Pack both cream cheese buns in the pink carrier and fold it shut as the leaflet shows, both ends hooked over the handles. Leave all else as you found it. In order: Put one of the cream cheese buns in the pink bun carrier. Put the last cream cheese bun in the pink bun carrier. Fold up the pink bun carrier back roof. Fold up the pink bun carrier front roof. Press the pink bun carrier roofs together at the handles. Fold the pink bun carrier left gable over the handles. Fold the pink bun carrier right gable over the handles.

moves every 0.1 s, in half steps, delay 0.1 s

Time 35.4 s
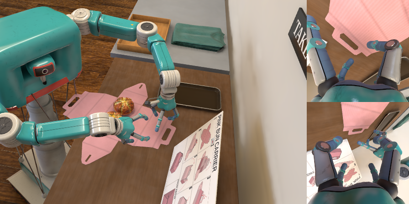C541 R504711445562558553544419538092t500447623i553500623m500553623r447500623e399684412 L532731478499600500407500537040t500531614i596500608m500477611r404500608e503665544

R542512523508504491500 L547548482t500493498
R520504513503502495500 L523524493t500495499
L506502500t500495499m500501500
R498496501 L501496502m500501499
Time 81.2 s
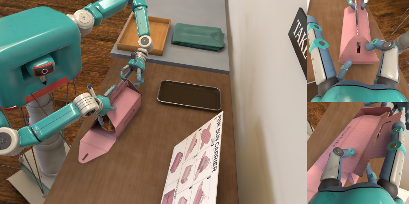C541 R468717483530564571592500462012t500486621i588500615m500512620r413500616e390701412 L486717524467559426419443490047t500530613i595500610m500470611r405500610e483646621

Lt500501500
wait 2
R498506501t500503499m500498500
R496506501
R494506502
R492508502
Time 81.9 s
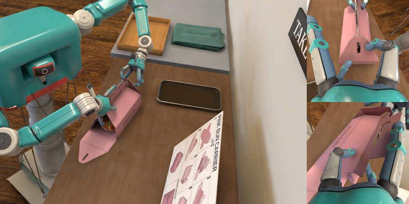C541 R467717483530564571592499462012t500487621i588500615m500513621r413500616e390701412 L486717524467559426419443490047t500531613i595500610m500470611r405500610e483646621

hold
hold
hold
R493508504498500501500
R491508505498500499500
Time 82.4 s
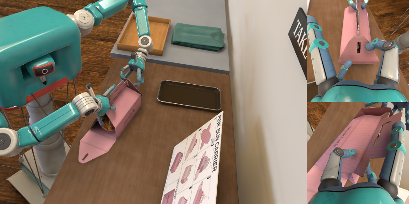C541 R467717483531564571592499461012t500487620i588500615m500513621r413500616e389702412 L486717524467559426419443490048t500531613i595500610m500470611r405500610e483646621

R489508505497498497500
R489508505497498497500 Lt500500501
R491508505496500495500 Lt500500501
R493508504496500495500m500495498
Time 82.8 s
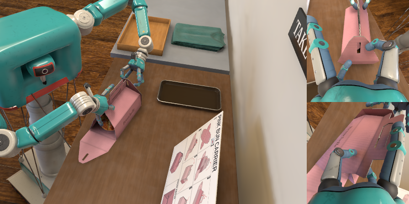C541 R465717484533564570592494462012t500488620i588500615m500514621r413500616e388703411 L486717524467559426419442491047t500531613i595500610m500470611r405500610e483646621

R494508502496500495500t500500501
R494508502496500493500
R494508502496500493500
R495508504496498493500
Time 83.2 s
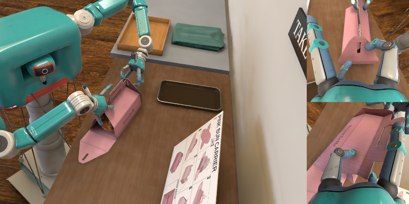C541 R465717484538563568591487461013t500488621i588500615m500515622r413500616e386704410 L486717524467559426419442491047t500530613i595500610m500470611r405500610e483646621

R497508503496498493500
R496508501494500493500
R496508501493500492500
R498510501495500491500
